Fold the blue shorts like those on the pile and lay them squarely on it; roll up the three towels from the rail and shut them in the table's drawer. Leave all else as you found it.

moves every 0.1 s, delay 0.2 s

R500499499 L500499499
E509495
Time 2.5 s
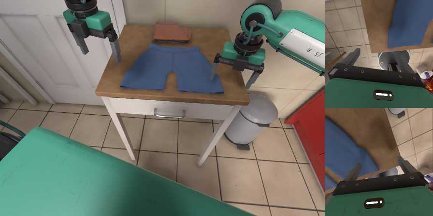C555 R555600346500600500593500464110e625560285 L451580353500600499593500463110e374502304 E521554

E533482
E567464
E601446
E626432
E637426
E633428
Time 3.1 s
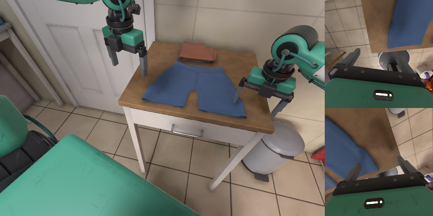C548 R580603330500600500583500445110e634562255 L479582359500600499583500444110e393504328 E534547

E615438
E582456
hold
hold
hold
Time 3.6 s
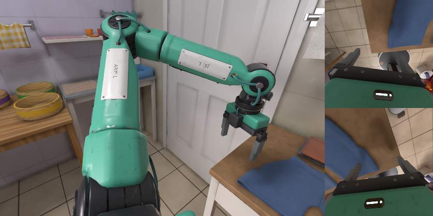C527 R626611254500600500530500405110e621571162 L566591340500600499530500404110e480513369 E573526

hold
hold
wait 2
E506497
E523489
E541481
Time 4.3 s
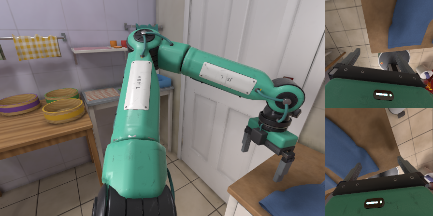C526 R627612249500600500526500404110e619571157 L571592337500600499526500403110e486513370 E575525

E547479
E534484
hold
hold
hold
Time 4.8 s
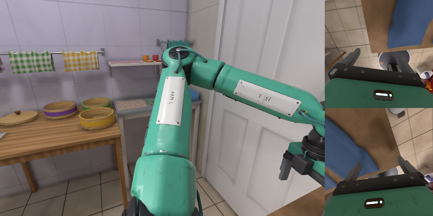C521 R629614226500600500509500400110e605573136 L589594323500600500508500400110e511516370 E585520

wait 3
E499500
E490500
E473501
E450501
E426501
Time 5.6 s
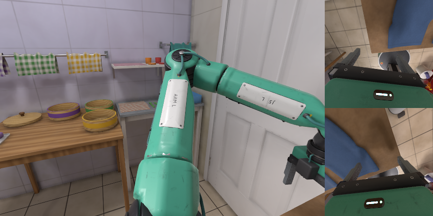C521 R629614226500600500509500400110e605574137 L589594323500600500509500400110e511516370 E585520

E403501
E381501
E362502
E346502
E332502
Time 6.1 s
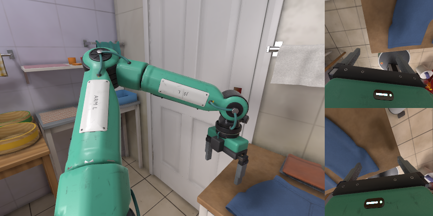C521 R615614283500600500552500415110e633573192 L537594353500600499551500414110e446516360 E559520

E322502
E315502
E313502
E313502
E316502
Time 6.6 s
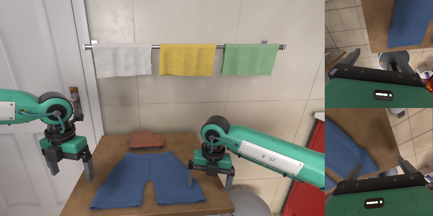C522 R524614353500600500599500489110e606573311 L421593333500600499599500488110e359515266 E507521

E324502
E337502
E352502
E369502
E388502
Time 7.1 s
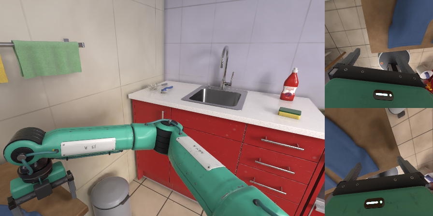C523 R410613320500600500567500574110e492573363 L365593226501600500568500573110e383515136 E453522

E411501
E436501
E461500
hold
hold
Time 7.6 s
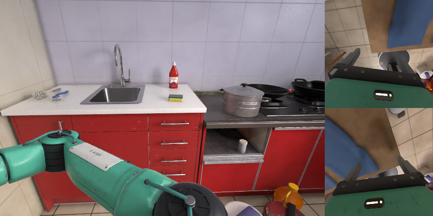C523 R374613263500600500521500598110e424573341 L383593159501600500522500598110e443515090 E423522

hold
hold
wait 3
E510501
E530501
E559502
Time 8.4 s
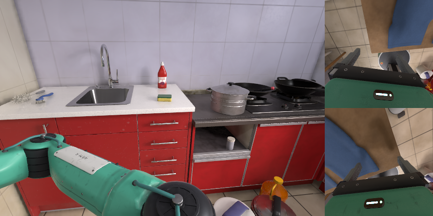C523 R373613259500600500518500598110e420573338 L385593154501600500519500598110e448515088 E420522

E590503
E618504
E641505
E658505
E667505
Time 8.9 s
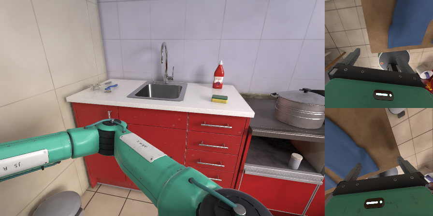C524 R395613304500600500554500584110e469572360 L367593203501600500554500584110e400515118 E443523

E668505
E660505
E644504
E622504
E593503
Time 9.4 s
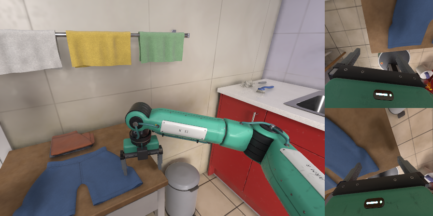C526 R501612355500600500600500507110e590572329 L403592318500600500600500506110e354514241 E496524

E560502
hold
hold
hold
hold
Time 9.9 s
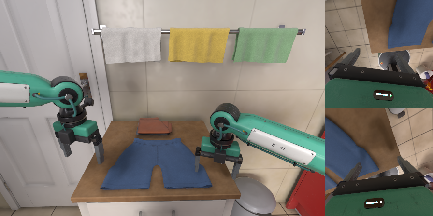C526 R543612347500600500596500474110e619571293 L439592344500600499596500473110e367513287 E516525

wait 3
R501497499 L501496499
R501490499e500492500 L501489499e502490502
R501481499e500483500 L501481498e502481502
R501474498e499476500 L501474498e502476501
R500474498e499478501 L500474498e501478501
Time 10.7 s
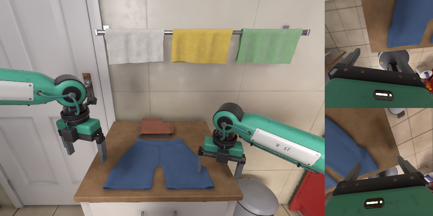C526 R545611347500600500596500473110e619571292 L440591345500600499596500472110e368513288 E516525

R500476499e499479501 L500476499e501478502
R500477500e499479501 L501477499e502477502
R501480499e500480500 L501479499e502478503
R501487498e500485500 L501486498e502482504
hold
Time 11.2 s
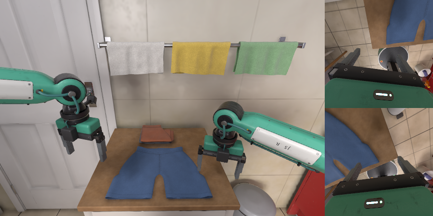C526 R544610347500600500596500473110e619572292 L440590345500600500596500472110e368514288 E516525

L500499499
hold
hold
hold
B503500504
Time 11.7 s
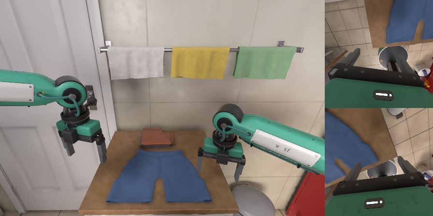C526 R545612347500600500596500473110e619571292 L440592344500600499596500472110e368513288 E516525

B512502516
B525504534
B537507550
B544509560
B546509563
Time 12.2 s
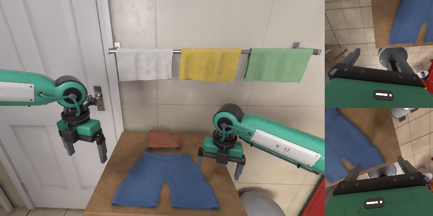C526 R545612348500600500596500473110e620572289 L440591345500600500596500472110e369513291 E516525

B543508559
B534506547
B523504532
hold
hold
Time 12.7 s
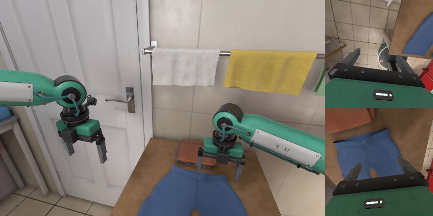C526 R544612346501600500596499473110e620571291 L440592344501600499596499472110e368513287 E516525

hold
hold
R500501502
hold
hold
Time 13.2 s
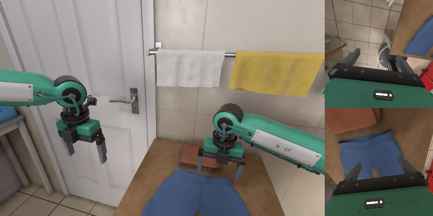C526 R545612347500600500596500473110e619571292 L440591345500600500596500472110e368513289 E516525

hold
E497504
E481523
E459551
E442573
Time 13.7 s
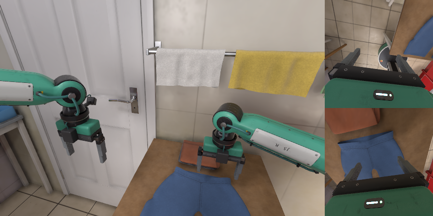C527 R544612347500600500596500473110e619571293 L439591344500600499596500473110e367513288 E516525

E440575
E457554
hold
hold
hold
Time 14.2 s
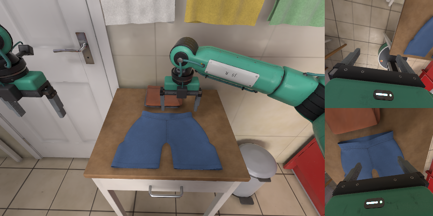C545 R510604357500600500600500499110e597563324 L410583326500600500600500499110e356505253 E501544

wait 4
L500499499
L499499499500499500500
L496498499501498500500
L493498498501497499500
L491498497501497499500e496503493
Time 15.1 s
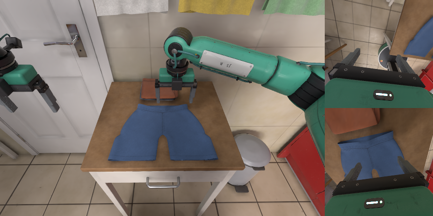C546 R509603357500600500600500500110e596563325 L408583326501600500600499501110e355505251 E500545

L488497497501496499500e497502491
L486497497501495499500e495504489
L484498497501494498500e493508487
L483498496502494498500e492510486
L482499495502493497500e491512484
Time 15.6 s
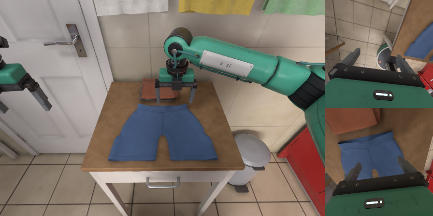C546 R509603357500600500600500500110e596563325 L402582325503600502600497508110e351509245 E500545

L481500495502492496500e490514484
L481502495501492496500e490516484
L481503495501492496500e490518485
L482505494501492495500e490521484
L484507494501493495500e489524485
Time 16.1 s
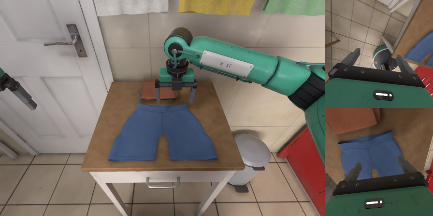C546 R509603357500600500600500501110e596563325 L392583323509599505597490521110e346518235 E500545

L486509495501493494500e489528488
L489511496501494493500e490529490
L492513497501494493500e491530492
L495515499500495493500e491533497
L499516500499496493500e491536500
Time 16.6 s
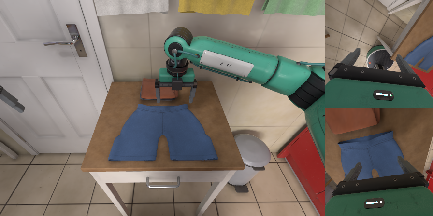C546 R509603357500600500600500500110e596563325 L384588321520598509592478533110e341532227 E500545

L504517502499498493500e492538505
L508516505500499493500e494537509
L512516508499500493500e494538512
L516516509499501493500e496537518
L520515511499502494500
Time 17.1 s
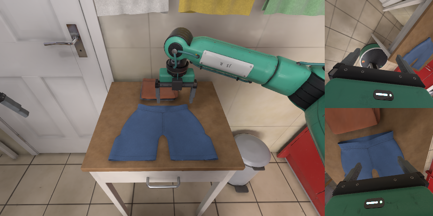C546 R509603357500600500600500500110e596563325 L384596322531595510587468538110e338546228 E500545

L523513512499503495500e499532526
L525511514499504496500
L528509514499505497500e504527533
R501500499 L530507515499506499500e505514536
L530503515499507500500e506506536
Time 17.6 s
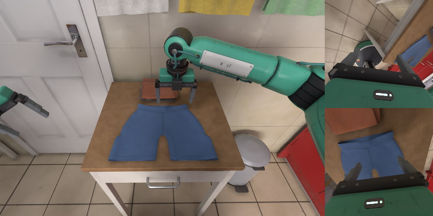C546 R509604357500600500600500501110e596563325 L394605329541591506584459535110e337563239 E500545

L532502516499507501500e508505539
L531500515500507502500e509503537
L529498514500507503500e510499536
L528497513500507504500e512495537
L526495512501507506500e513490536
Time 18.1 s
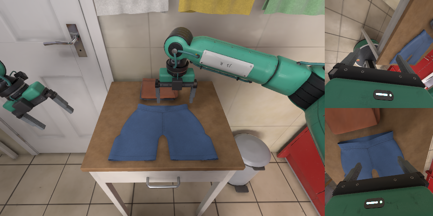C546 R509603357500600500600500500110e596563325 L411607338541591499588460525110e342567261 E500545

L523494511501507507500e513487533
Re500500500 L521493510501506507500e514484531
L519493509501505507500e513483529
L516492509502505508500e514481525
L513491508502505509500e513480522
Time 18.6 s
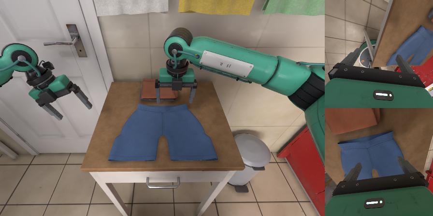C546 R509604357500600500600500500110e596564325 L424606344531595495595470513110e348561277 E500545

L511490508502504509500e514477521
L509491507502503508500e513480518
L507490507502502508500e512478515
L505492505502502508500e512479513
L504491505502502507500e511482511
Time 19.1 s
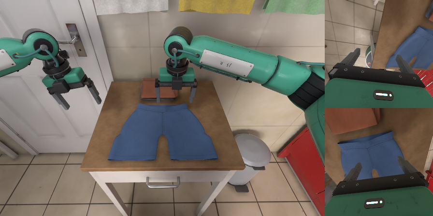C546 R509603357500600500600500500110e596563325 L429601349516599496599484505110e354549287 E500545

L503491504502502506500e510483509
L501493503502501506500e509486508
L501493503502501505500e508488507
L501494502501500504500e507490506
L501495502501500503500e506493505
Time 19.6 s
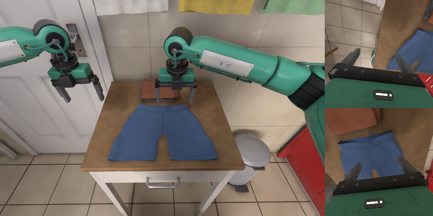C546 R509603357500600500600500500110e596563325 L430597352504600499600496502110e359540291 E500545

Le504496503
hold
L500498499
hold
hold
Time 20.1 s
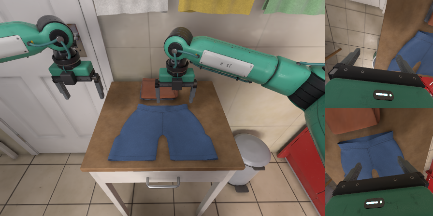C546 R509603357500600500600500501110e596563325 L430596353501600500600499502110e360538291 E500545

hold
hold
hold
L502498498
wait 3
R499499495500500500460 L502500500500500501460
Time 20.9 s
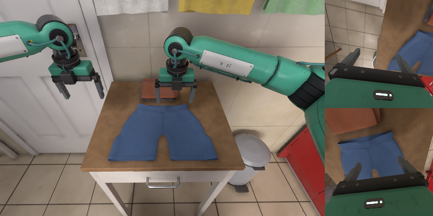C546 R509603357500600500600500500110e596563325 L431595353501600500600499502110e360538291 E500545

R498500490500500500460 L504500502500500501460
R496500482500500500460 L507502506500500500460
R494500474500500500460 L511503510500500500470
R489501466500500500475 L514505512
R485502461 L518506514
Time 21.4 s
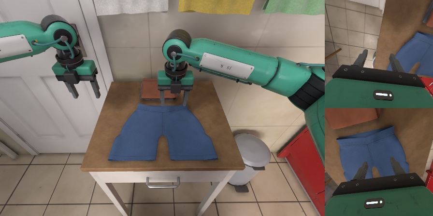C546 R507603350501600500600499500048e596563325 L433597355500600500600500502045e363537294 E500545

R483503461 L519507515
R481503462 L520507515
R479504466500499501500 L521508512
R478504471 L522508509
R477504478 L522508506e518499515
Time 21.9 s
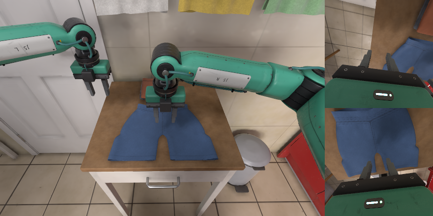C546 R498605331500600500600500501044e590565327 L443601363500600499600500502044e371538304 E500545

R474504483 L522508504
R470505486 L524508502
R466506488 L526510500
R461506489 L528510500
R459507490 L529510499
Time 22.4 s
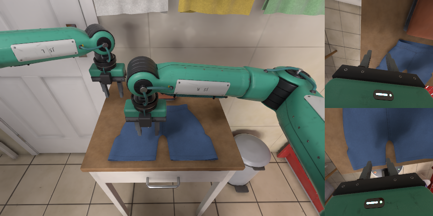C546 R485608323500600500600500501044e579566329 L453606365500600499600500502044e378539309 E500545

R460507492 L528510499
R464508493 L527511499
R470509495 L522512500
R477510496 L518513499
R485511498 L513513499
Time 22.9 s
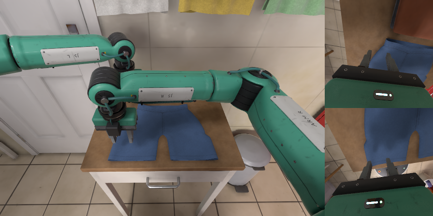C546 R463613318500600500600500501044e555568330 L469613365500600499600500502044e390542318 E500545

R491512498 L509513499
R495512499 L506512499
R497510499 L504510500e505504503
R499507499 L502506500
R500504499 L501503499
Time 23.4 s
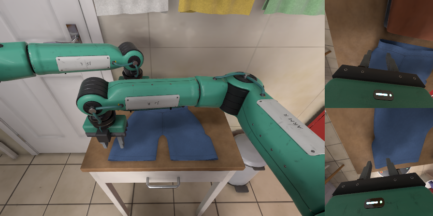C546 R458619318500600500600500501044e550571330 L473619365500600499600500502044e394545320 E500545

hold
R501500499
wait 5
R501498498
hold
hold
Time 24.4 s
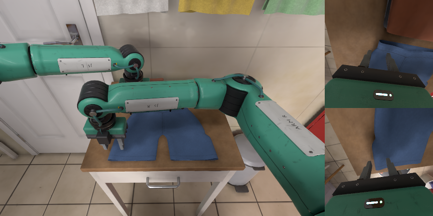C546 R457621318500600500600500501044e550572329 L473621366500600500600500502044e394545320 E500545

hold
R501502499 L501502499
R501504499 L501504499
R501507499 L502507500
R501508500 L502508500
R501507500 L502508499
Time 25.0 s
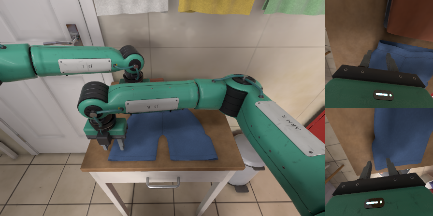C546 R457622318500600500600500501044e550573329 L473622366500600500600500502044e394546320 E500545

R501505499 L501505499
L501502499
hold
hold
hold
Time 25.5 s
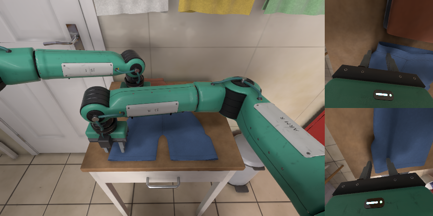C546 R457625318500600500600500501044e550574329 L473625366500600500600500502044e395547321 E500545

R501500499 L501500500
R501501499 L501501500
R501502499 L501502499
R501502500 L501502499
R501502499 L501502499
R501502499 L501502499
R501502499
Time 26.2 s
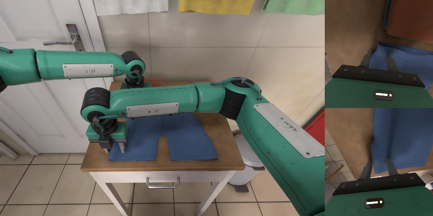C546 R458626318500600500600500501044e550575329 L473626366500600500600500502044e395548321 E500545

L501501499
R501502499 L501502499
L500503499
L500502499
L501502499
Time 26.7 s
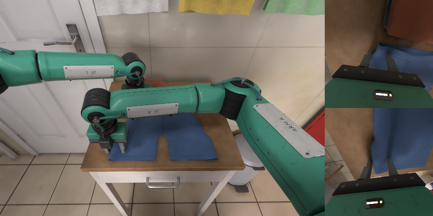C546 R458626318500600500600500501044e550575329 L473628366500600500600500502044e395549321 E500545

hold
R501501499
L500502499
hold
R501501499499500500492 L501502499500500501492
R503501499 L502502499
R504501499500500501492 L504502499
R505501499 L505501499500500500492
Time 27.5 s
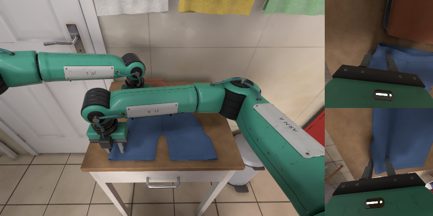C546 R458626318500600500600500501035e550575329 L474628366500600500600500502036e395549321 E500545

R506502499500500500492 L506502499
R506502499 L505502499500500501492
R506502499500500500492 L505501499
L504502499500500500492
R502501500500500500496
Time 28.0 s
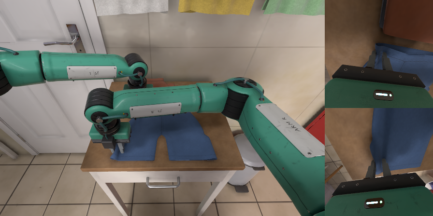C546 R460626318500600500600500501012e552575330 L476628366500600500600500501020e397549322 E500545

L500502499500500500495
R500502499500500500497
L500502499500500501497
hold
hold
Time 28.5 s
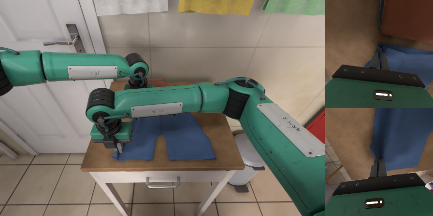C546 R460626318500600501600500501003e553575330 L476628366500600500600500501005e397549322 E500545

hold
L500501500499500500497
hold
L500502500500500500500
hold
R501501499 L500501499
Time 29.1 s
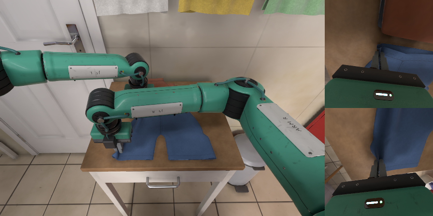C546 R460626318501600501600499501003e553575330 L476628366500600499600500501004e397549322 E500545

R501497499499500501500 L500499499
R501492498499500502500 L501497500501499501500
R502486498 L502494500
R504483498500499502500 L503492499501500501500
R506481499500500503500 L503490499500501501500
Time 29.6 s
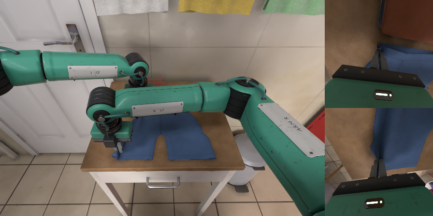C546 R461625318499600500600501501003e554574329 L476627366500600500600500502004e397549322 E500545

R508481499500500503500 L504489499500500502500
R511480499500500503500 L506488499500500503500
R514479499500500503500 L508488499500500503500
R518478499499500504500 L510488499500500503500
R521477499499500505500 L512489499500500503500
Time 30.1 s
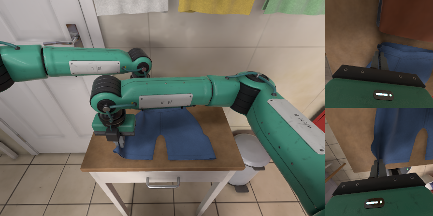C546 R464616318495600500600505502003e559570330 L478623366497600500600503502004e400546323 E500545

R525479500500500505500 L514489500501500503500
R529480499500500505500 L516489500501500504500
R532482499500500505500 L517489499500500504500
R535484499500500505500 L519490499500500504500
R537487499500500506500 L520492499500500504500
